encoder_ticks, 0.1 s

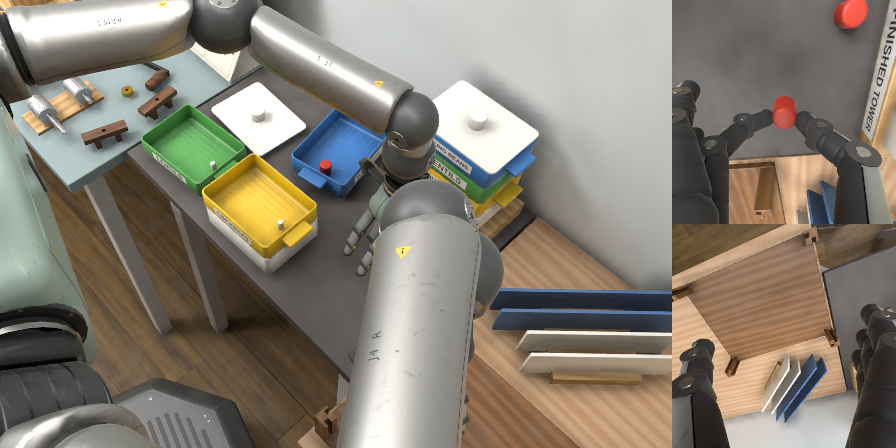R joints 143 50 -132 121 -76 27 63, 448 -292 302, 0 0 -100, 0 100 0, 126, tips 0 -75 145, 23 74 147, 0 74 147, -23 74 147. L joints 90 -1 -109 59 -73 9 -23, 602 -12 77, 1 0 -100, 100 10 1, 17, tips 0 19 144, 23 -79 145, 0 -16 146, -23 -84 142. Torso joints 810. Base. Camera 217 -479 1028, 27 47 -84, 88 -47 2
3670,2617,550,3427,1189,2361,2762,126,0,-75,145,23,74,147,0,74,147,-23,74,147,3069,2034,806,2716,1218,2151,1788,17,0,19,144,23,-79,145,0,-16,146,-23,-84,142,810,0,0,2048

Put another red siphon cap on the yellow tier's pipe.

3674,2618,549,3426,1186,2363,2759,126,0,-75,145,23,74,147,0,74,147,-23,74,147,3140,2117,790,2913,1230,2167,1960,3,0,6,140,23,-77,145,0,3,138,-23,-79,144,808,0,0,2048
